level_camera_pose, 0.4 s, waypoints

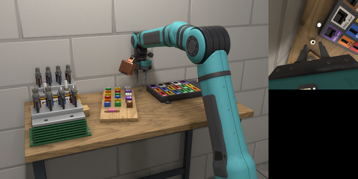R 32 474 1389, 0 100 0, 87 0 -49, 36. Base. Camera 531, 0 35 94, 100 0 0
R508619597500600500587500451036 B500500500

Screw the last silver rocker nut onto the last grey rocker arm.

R507629597500600500587500450036
